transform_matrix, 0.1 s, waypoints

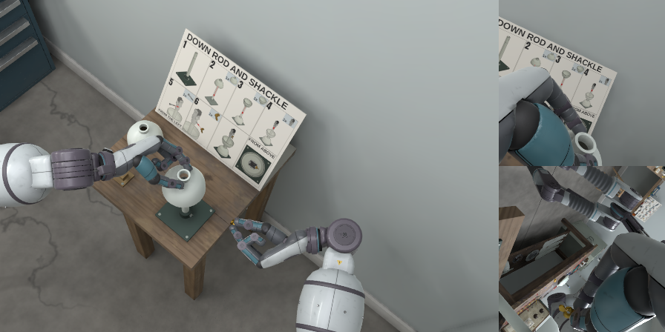R 670 -155 224, -2 100 -2, -94 -2 -34, 0, tips 22 48 153, 25 67 155, 9 56 78. L 681 27 274, 22 -81 -54, -96 -27 1, 14, tips 22 -34 153, 23 -81 155, 9 -56 78. Base. Camera 316 -287 1368, 40 16 -90, 57 -82 11
right matrix: 0.341 -0.940 -0.017 0.670 -0.016 -0.024 1.000 -0.155 -0.940 -0.341 -0.024 0.224; gripper: 0.000; thumb: 0.022 0.048 0.153; index: 0.025 0.067 0.155; middle: 0.009 0.056 0.078
left matrix: 0.151 -0.963 0.223 0.681 -0.518 -0.269 -0.812 0.027 0.842 0.007 -0.539 0.274; gripper: 0.014; thumb: 0.022 -0.034 0.153; index: 0.023 -0.081 0.155; middle: 0.009 -0.056 0.078
base: 0.000 0.000 0.000

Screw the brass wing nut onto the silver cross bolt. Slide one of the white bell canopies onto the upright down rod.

right matrix: 0.338 -0.941 -0.018 0.670 -0.014 -0.024 1.000 -0.155 -0.941 -0.337 -0.021 0.224; thumb: 0.024 0.054 0.152; index: 0.026 0.060 0.153
left matrix: 0.146 -0.962 0.231 0.681 -0.524 -0.274 -0.807 0.026 0.839 -0.003 -0.544 0.267; gripper: 0.000; thumb: 0.023 -0.039 0.152; index: 0.024 -0.075 0.153
